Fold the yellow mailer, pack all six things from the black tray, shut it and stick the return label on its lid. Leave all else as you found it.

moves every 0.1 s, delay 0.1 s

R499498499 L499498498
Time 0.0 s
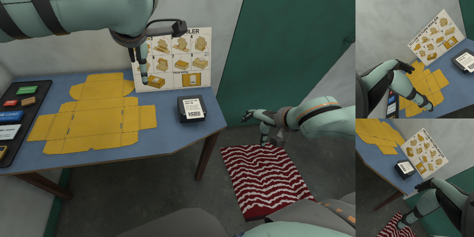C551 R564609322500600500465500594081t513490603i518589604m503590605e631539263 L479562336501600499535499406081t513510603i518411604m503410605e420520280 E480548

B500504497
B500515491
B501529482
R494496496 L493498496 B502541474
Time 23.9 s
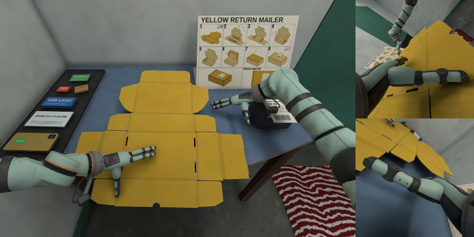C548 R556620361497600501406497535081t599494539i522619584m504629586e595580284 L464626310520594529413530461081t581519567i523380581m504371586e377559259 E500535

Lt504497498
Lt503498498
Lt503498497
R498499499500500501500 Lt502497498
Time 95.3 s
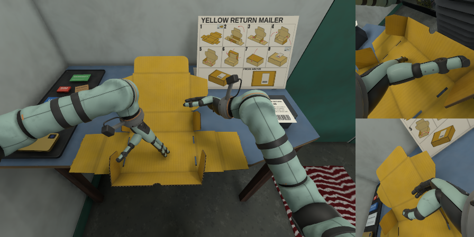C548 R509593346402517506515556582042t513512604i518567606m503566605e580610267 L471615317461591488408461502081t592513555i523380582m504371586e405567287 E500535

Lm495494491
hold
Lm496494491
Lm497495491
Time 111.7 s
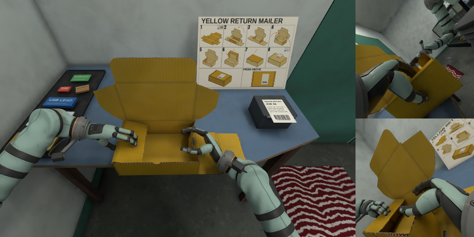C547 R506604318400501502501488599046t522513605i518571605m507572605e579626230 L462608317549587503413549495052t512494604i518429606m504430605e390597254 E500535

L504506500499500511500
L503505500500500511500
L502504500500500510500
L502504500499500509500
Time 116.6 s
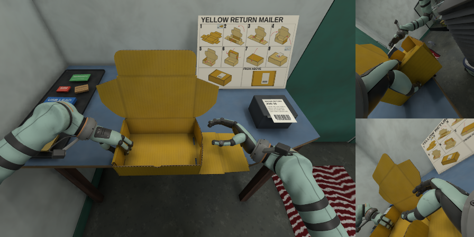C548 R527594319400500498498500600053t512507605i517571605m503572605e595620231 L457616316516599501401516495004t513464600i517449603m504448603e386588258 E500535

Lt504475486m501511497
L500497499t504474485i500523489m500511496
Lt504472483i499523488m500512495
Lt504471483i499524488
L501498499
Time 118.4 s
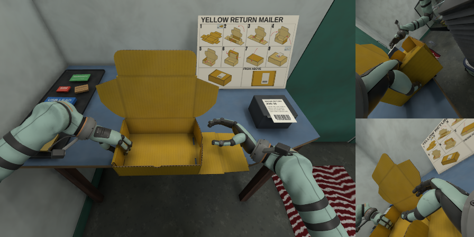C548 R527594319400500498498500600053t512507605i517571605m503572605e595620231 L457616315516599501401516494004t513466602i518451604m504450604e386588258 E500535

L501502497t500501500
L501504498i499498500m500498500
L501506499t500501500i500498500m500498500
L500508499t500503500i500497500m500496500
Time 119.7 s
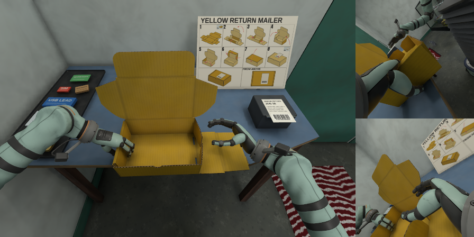C547 R527595320400500498498500600053t512507605i517571605m503572605e595620232 L457618316517599501402517493016t513474604i517446605m503445605e386590258 E500535

Lt500496500i501500500m501500500
Lt499496500m500499500
Lt500499500i500501500m500501500
Lt501486494i499512496m500507497
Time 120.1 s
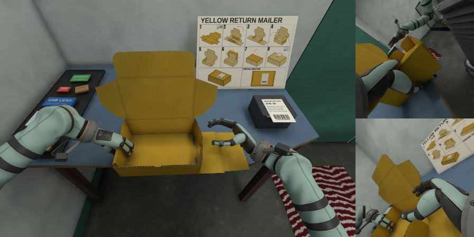C547 R527595320400500498498500600053t512507605i517571605m503572605e595620232 L457618316517599501402517493012t513470605i518446606m503446606e387590258 E500535

Lt503472485i499522491m500512495
Lt506463477i499528486m501515493
hold
hold
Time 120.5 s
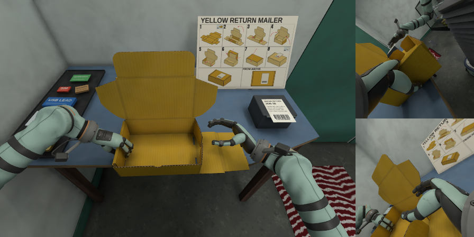C548 R527595320400500498498500600053t512507605i517571605m503572605e595620232 L457618316517599501402517493003t513467603i517452604m505451604e387590258 E500535

L500510500i499524487
L500511500
hold
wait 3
L500512499t504471483i499520490m499509496
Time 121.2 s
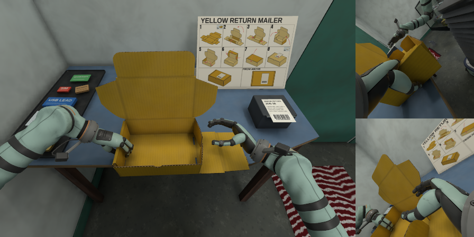C547 R527595320400500498498500600053t512507605i517571605m503572605e595620233 L457618316517599501402517493003t513467603i517452605m505451604e387590258 E500535

L500513500t503477488i499515493m499506497
L500514500t502484493i499511496m499504499
Lt501490496i500507497m499502499
L499514500t501492498i502505499m500501500
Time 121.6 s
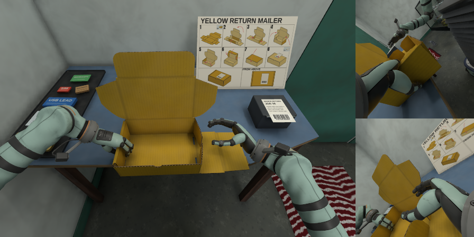C547 R527595320400500498498500600053t512507605i517571605m503572605e595620233 L457619316517599501402517493005t513468604i516451605m504450604e387590258 E500535

Lt501494498i501504499m500501500
Lt500495499i500503499
Lt500496499i500502499m500500499
Lt500498499m499500500
L499515500
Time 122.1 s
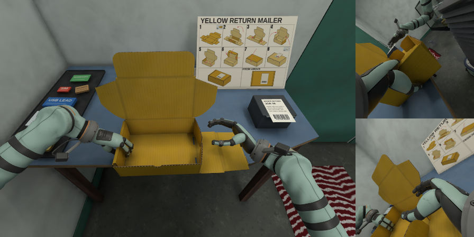C547 R527595320400500498498500600053t512507605i517571605m503572605e595620233 L457619316517599501402517493006t513469604i518451605m504449605e387590258 E500535

Li500501499
L499515499t500498500i500501500m501500500
Lm501500500
Lt500498500
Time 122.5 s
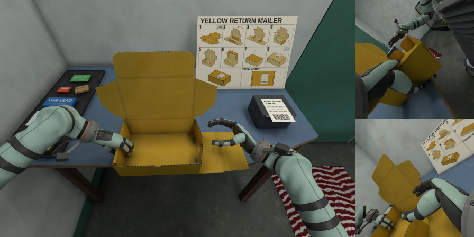C547 R527595320400500498498500600053t512507605i517571605m503572605e595620233 L457619316517599501402517493008t513470604i518450605m504449605e387590258 E500535

hold
L499500501500500500500
L499499501
L500501500
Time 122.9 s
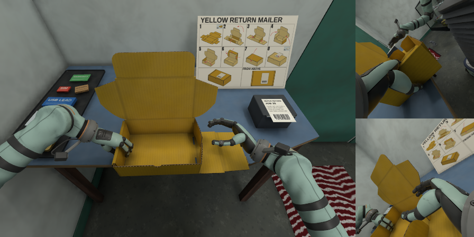C548 R527595319400500498498500600053t512507605i517571605m503572605e595620232 L457618316517599501402517493008t513470604i518450605m504449605e387589257 E500535

hold
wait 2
L500499499
hold
L500499499
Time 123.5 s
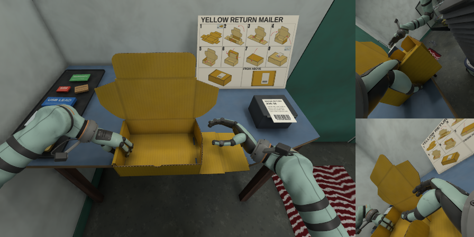C548 R527594319400500498498500600053t512507605i517571605m503572605e595620231 L457618315517599501402517493008t513470604i518450605m504449605e386589257 E500535

hold
Rt500498500i500502500m500502500
R506503496505499497500t500493500i500508500m500507500 Lt500499500i500501500
R513509493512499494500t500487500i500513501m500513501 Lt500501500i500499500
R516512491516499493500t500485498i500514499m500515500 L501502498i500499500m500499500
R517512491516498493500i500509498 L501505497500499501500t500502500i500498500m500497500
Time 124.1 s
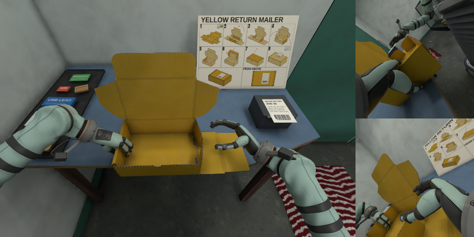C548 R530597317400506497496488599073t512497605i518583606m503582606e595620227 L457618315517599501402517493009t513470605i518449605m504449605e386589257 E500535

R517512491516498492500 L501501496t500503500i500497500m500496500
R516512491516499492500 L501493497t500505500i500495500m500495500
R516512491515498492500t500499500 L501480498t500508500i500493500m500494500
R516512491515498492500 L501466498i500495500m500496500
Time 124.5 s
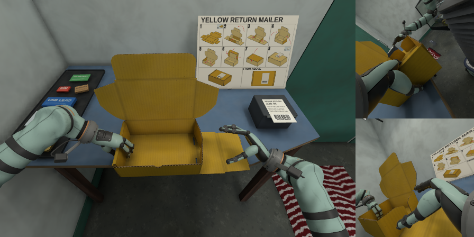C548 R538604313402519498491465593081t512490603i517585605m503589605e593622222 L458616314516599501402516492017t512474605i518446605m504444605e385587257 E500535

R516512491516498492500 L503459499500499501500
R517511491516498492500 L506457500
R517512491516499492500 L520469500500500503500
R516512491515499493500 L537485501500501506500
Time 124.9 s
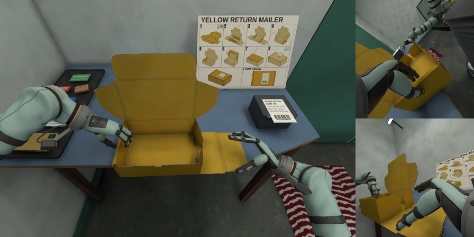C548 R545610310405531502484445582081t512489603i517585605m503589605e591622219 L460599315514599502401514491026t512480605i518442605m504441605e385577264 E500535

R516512491515498492500 L545496502499500506500
R517512491516498492500 L545503502499500506500e532503531
R517512490516498492500 L532518501500500505500
R515512490515498492500 L516533500
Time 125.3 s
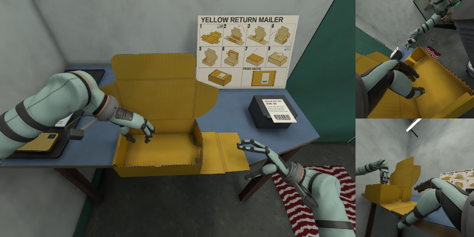C548 R553616306409540509475429566081t512490603i517585605m503589605e591623217 L478599316504600500400504492026t512480605i518442605m504441605e397578277 E500535

R515512490515498492500 L505539499
R515511490516498492500 L501538499
R515511490516498492500 L500528499
R516512490515499492500 L500518499
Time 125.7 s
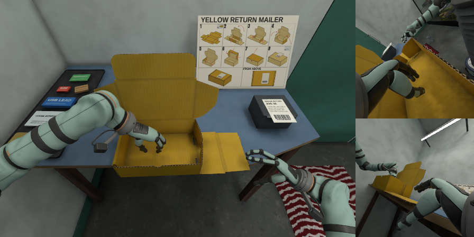C548 R560622302414548517464419546081t512490603i517585605m503589605e592622216 L481616316504600500400504492026t512480605i518442605m504441605e399587273 E500535

R516513490515499492500 L500509499
R515513491515498492500
R511516493513498493500 L499503499
R506520496509499495500 Lt501500500
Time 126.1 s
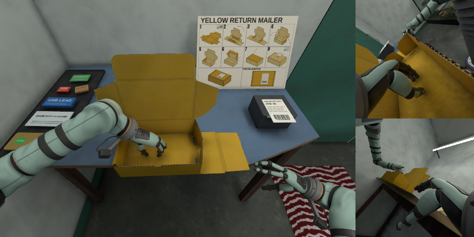C548 R567629299419552527454415525081t512490603i517585605m503589605e592622216 L481619317503600501400503492026t512480604i518442605m504441605e399588273 E500535

R496520501505499497500
R485516505e485507509
R482502506
R483486505499499498500 Lt501501501
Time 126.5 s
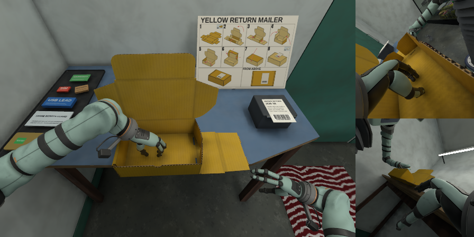C548 R564636300421553530451415519081t512490603i517585605m503589605e587624218 L480618316503600500400503492026t512480604i518442605m504441605e399588273 E500535

R487475503499498497500 Lt501501501
R490470502499496496500
R489468504498495494500 Lt502496500
R488468507497495493500m502502501
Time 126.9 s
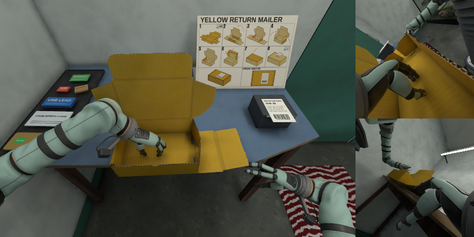C548 R560626302422557526446418518081t512490603i517585605m502589605e590623220 L480618316503600501400503492031t511485605i518442605m504441605e399588274 E500535

R488468508498495493500 Lt503494500
R488469508498494493500m501502500 Lt503493499
R485471509499493493500
R482473510499493494500e509491529 Lt503493499
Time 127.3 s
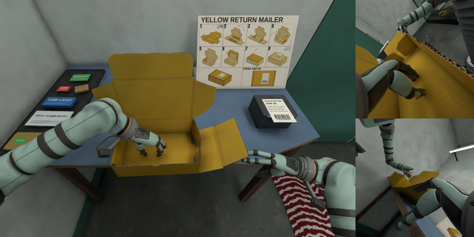C548 R555613305427566518436425516081t512490603i517585605m504589606e598619228 L480618316503600501400503492029t512483605i518442605m504441605e399588273 E500535

R480473511499493494500e506490531
R481475510499493494500e507488532 Lt503492499
R487483506499495496500 Lt503492499
R495493502 Lt503491499
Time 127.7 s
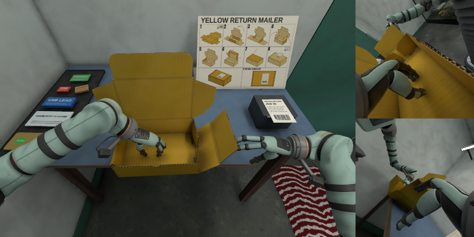C548 R547603309433573509427432510081t512490603i517585605m504589606e601614240 L480618316503600501400503492029t512482605i518442605m504441605e399588273 E500535

hold
Rm499502499 Lt503490499
hold
R499498500t500501501i500501500m499500500
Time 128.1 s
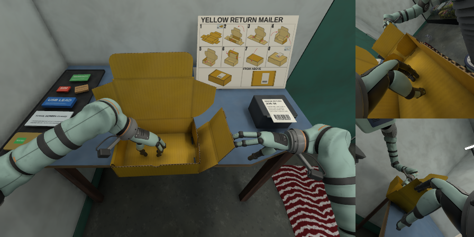C548 R546602309433573508427432510081t512490603i517585605m504590605e601614240 L480618316503600501400503492027t513480605i518442605m504441605e399588273 E500535

R485491507500496498500t500504501i500497500m500495500
R467484515500491495500t500505501
R459485517500491495500t500506501i500497500m500495500 L501503499
R460490513500494496500i500497500m500495500
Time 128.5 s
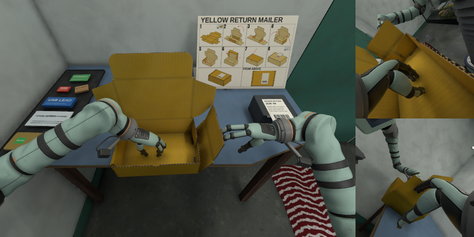C548 R534598314436577501423436502076t512494604i517582606m504584605e598610253 L480618316503600501400503492025t514479605i518442605m504441605e399588273 E500535

R462496509500497498500i500496499m500495500e477500523
R464501505500498500500t500502500m500495500e473505516 Lt501493498
R469508503t500502500i500497500m500495500
R473514502501500501500t500501499i500494500m500495500 Lt501494499
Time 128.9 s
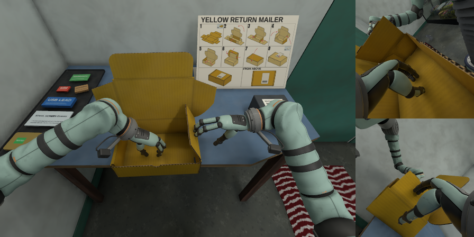C548 R519599317437578498422437499066t513498605i517576605m504577605e588611261 L480618316503600501400503492024t513478604i518442605m504441605e399588273 E500535

R478518501t500503499m499495500 Lt501495499
R484520500t500503500m499495501 Lt501496500
R491515500500500495500t500504500i500495500m500495501 Lt501497500
R496508500500500489500t500505500i501500500m500501500 Lt500498500
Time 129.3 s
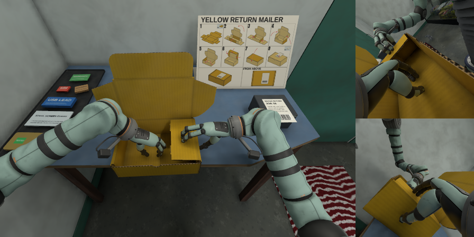C548 R512606318439579498421439499057t513501605i517571605m503571605e582614260 L481618316503600500400503492023t513477604i518442605m504441605e400588273 E500535

R498504500500501487500m500502500
R499504499500501487500t500504500i500501500 Lt500499500
R499503499500500488500t500506500i499494500m500496500 Lt500499500
R499503500500500489500e501492510 Lt500501500
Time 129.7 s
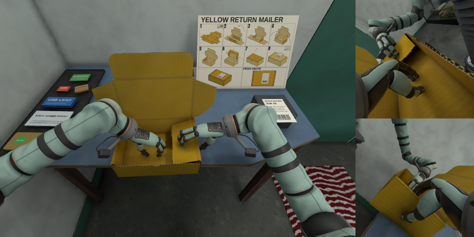C548 R511609318455589499411455499053t513506605i518571605m503573605e585610264 L481618316503600500400503492023t513477604i518442605m504441605e399588273 E500535

R500503500500500490500t500505500i500493500m500495500
R500503499500500490500t500505500i500493500m500495500
R500503499500500490500t500506500i500494500 Lt500501501
R500503500500500490500t500506500i500494500m500496500 Lt500502501
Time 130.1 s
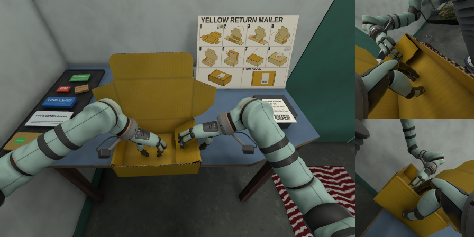C548 R512611318469595499405469499042t513511605i518565605m503567605e586607268 L481619316503600500400503492024t513478604i518442605m504441605e400588273 E500535

R501503500500500491500t501506500i500495500m500496500
R501503500500500493500i500494499m500496499 Lt499502501
R501503500501499495500t500505499i500494499m500496499 Lt499503501
R502503500t500506499i500494499m500496499
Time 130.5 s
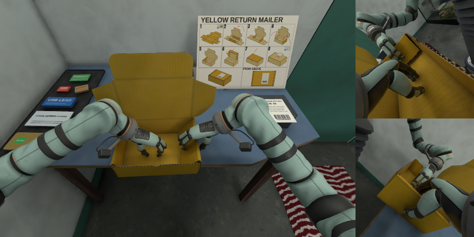C548 R512612318480598500402480499034t513515605i518561605m503563605e587604271 L481618316503600500400503492024t513478604i518442605m504441605e400588273 E500535

R503503499500500500500t500507499i500494500m500496500 Lt499504501
R503502499t500507499i500493499m500496500
R502502500t500507499i500492499m500496500
R502502500t500508499i500492499m500495500 Lt499505500
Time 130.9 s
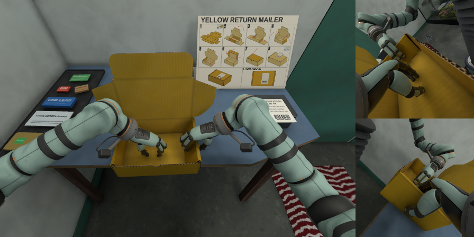C548 R513613318480598500402480499024t513521604i518556605m503558605e587604270 L481618316503600500400503491024t513478605i518442605m504441605e399588273 E500535

R502502499t500509498i500492498m500495499
R503502499t501510498i499491498m500495499
R505502500t501510497i499489497m500494498 Lt499505501
R508503500t501510497i499488497 Lt499506501
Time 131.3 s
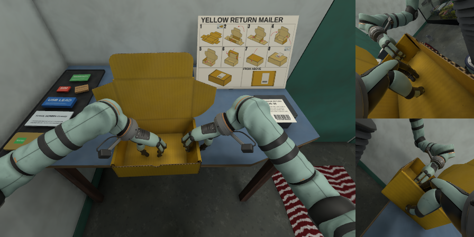C548 R514614318479598500402479499020t513524603i517556605m503557605e588604270 L481619316503600500400503492024t513478604i518442605m504441605e400588273 E500535

R508503500t501510497i500487496m500493498
Rt501510498i500485496m501492498 Lt499508502
Rt501510497i500484495
Rt501512497i499484495m500491497 Lt499509502
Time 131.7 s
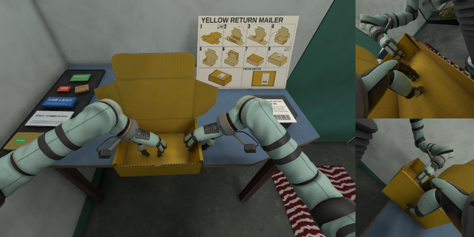C548 R516614318479598500402479499018t513526603i518556605m503557605e589604269 L481618316504600500400504492024t513477604i518442605m504441605e400588273 E500535

R503502500t501512496i499483495
Rt501513496i499482494m500490497 Lt499510501
Rt501514496
Rt501515495i499481493m501489496 Lt500511501
Rt502516494
Lt500512501
R503501500t502518493i498479492
Rm500488495e498502499
Rt502519492i499478491 Lt499512501
Rt502520492i501477491m500487495
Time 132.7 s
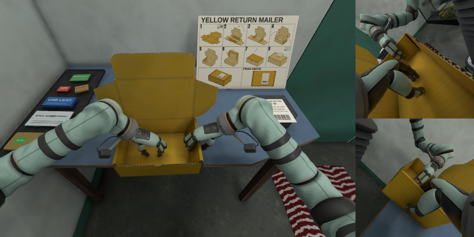C548 R516614318479598500402479498018t513526603i516556605m503557605e589605269 L481618316504600500400504492026t513479604i518442605m504441605e400588273 E500535

Rt503521492
Rt503522491i499476490 Lt499511502
Rt502524490m501487495
hold
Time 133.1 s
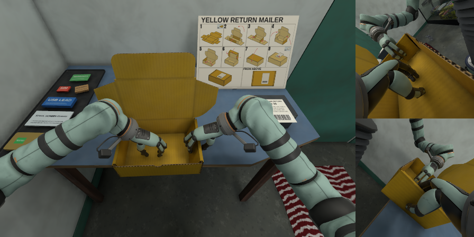C548 R516614318479598500402479499017t513526603i516555605m503556605e589605269 L481618316504600500400504492027t513481605i518442605m504441605e400588273 E500535

R503501501t504525489i504475490m501486494
hold
Rt504523490i504476490m500488495 Lt500510500
R504502501500501499500t501510497i502490497m500495498
R504504501500501498500t499500500i499500500m500501500
